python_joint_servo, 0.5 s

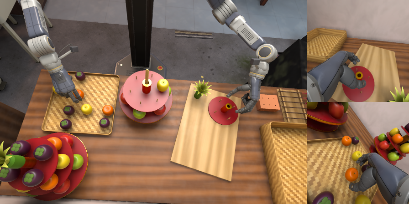R joints 72 60 -98 93 65 -47 -8, 500 -252 63, 0 0 -100, 86 51 0, 71, tips 15 4 124, 24 90 125, 6 89 125, -10 40 66, -22 39 60. L joints 85 48 -62 69 80 -58 1, 516 484 117, 27 -56 -79, -90 -43 0, 65, tips 15 -7 125, 24 -87 125, 7 -86 126, -10 -40 66, -22 -39 60. Torso joints 616. Base. Camera 820 94 809, -37 3 -93, -6 100 6
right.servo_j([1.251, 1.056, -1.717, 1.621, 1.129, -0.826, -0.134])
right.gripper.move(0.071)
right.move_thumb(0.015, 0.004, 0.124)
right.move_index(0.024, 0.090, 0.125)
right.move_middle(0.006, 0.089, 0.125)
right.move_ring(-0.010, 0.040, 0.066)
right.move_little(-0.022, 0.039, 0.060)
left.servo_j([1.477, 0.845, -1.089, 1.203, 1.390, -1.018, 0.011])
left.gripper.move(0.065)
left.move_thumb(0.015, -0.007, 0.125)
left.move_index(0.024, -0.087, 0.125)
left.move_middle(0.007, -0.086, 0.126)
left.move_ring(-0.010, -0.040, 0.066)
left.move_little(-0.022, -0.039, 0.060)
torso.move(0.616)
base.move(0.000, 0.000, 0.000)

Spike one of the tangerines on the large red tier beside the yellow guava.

right.servo_j([1.249, 1.014, -1.754, 1.570, 1.109, -0.773, -0.165])
right.gripper.move(0.030)
right.move_thumb(0.015, 0.013, 0.124)
right.move_index(0.024, 0.070, 0.125)
right.move_middle(0.006, 0.071, 0.125)
right.move_little(-0.021, 0.040, 0.059)
left.move_middle(0.007, -0.087, 0.126)
left.move_little(-0.021, -0.039, 0.060)
